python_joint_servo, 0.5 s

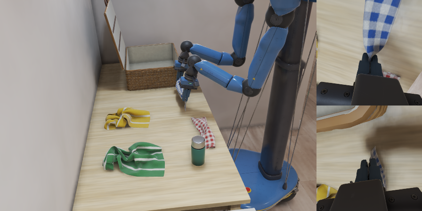R joints 7 -4 117 2 -100 84, 450 -252 91, 24 0 -97, -97 0 -24, 7. L joints -36 7 105 -8 -101 -56, 449 -14 92, 24 1 -97, -97 -1 -24, 6. Torso joints 716. Base. Camera 675 1417 926, -4 -86 -52, -99 9 -6
right.servo_j([0.114, -0.069, 2.050, 0.028, -1.739, 1.464])
right.gripper.move(0.007)
left.servo_j([-0.630, 0.127, 1.825, -0.146, -1.759, -0.973])
left.gripper.move(0.006)
torso.move(0.716)
base.move(0.000, 0.000, 0.000)

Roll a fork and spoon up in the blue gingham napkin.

right.servo_j([0.122, -0.123, 2.069, 0.032, -1.706, 1.448])
right.gripper.move(0.004)
left.servo_j([-0.654, 0.076, 1.848, -0.147, -1.726, -0.953])
left.gripper.move(0.004)
